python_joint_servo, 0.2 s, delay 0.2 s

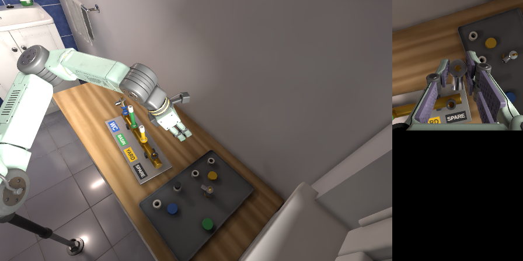R joints -55 109 68 116 86 82 -53, 723 -90 195, 46 -12 -88, -25 -97 0, 26. Torso joints 586. Base. Camera 460 -422 688, 46 47 -75, 78 -62 10
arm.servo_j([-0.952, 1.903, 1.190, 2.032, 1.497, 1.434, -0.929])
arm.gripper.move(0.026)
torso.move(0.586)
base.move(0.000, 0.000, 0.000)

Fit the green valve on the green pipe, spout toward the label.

arm.servo_j([-1.206, 1.860, 1.042, 2.148, 1.411, 1.514, -0.893])
arm.gripper.move(0.000)
